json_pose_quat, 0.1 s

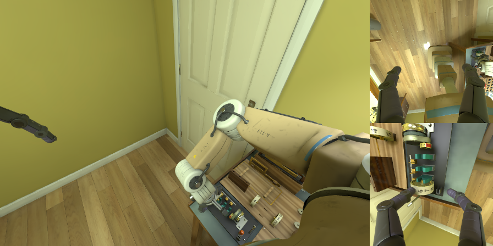R 272 -283 65, 6 -36 -93, -16 92 -37, 67, tips 0 -42 146, 0 41 147. L 400 161 530, 0 0 -100, 0 -100 0, 126, tips 0 75 146, 0 -74 147. Base. Head -30 40. Camera 90 -43 740, 66 -38 -65, -50 -87 0
{"right": {"position": [0.272, -0.283, 0.065], "rotation": [0.013, -0.085, 0.979, -0.185], "gripper": 0.067, "thumb": [0.000, -0.042, 0.146], "index": [0.000, 0.041, 0.147]}, "left": {"position": [0.400, 0.161, 0.530], "rotation": [0.001, -1.000, 0.000, 0.001], "gripper": 0.126, "thumb": [0.000, 0.075, 0.146], "index": [0.000, -0.074, 0.147]}, "base": [0.000, 0.000, 0.000], "head": [-0.519, 0.700]}

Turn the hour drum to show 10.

{"right": {"position": [0.273, -0.293, 0.059], "rotation": [0.018, -0.084, 0.973, -0.215], "index": [0.000, 0.042, 0.147]}, "left": {"rotation": [0.000, -1.000, 0.000, 0.001]}, "head": [-0.518, 0.700]}
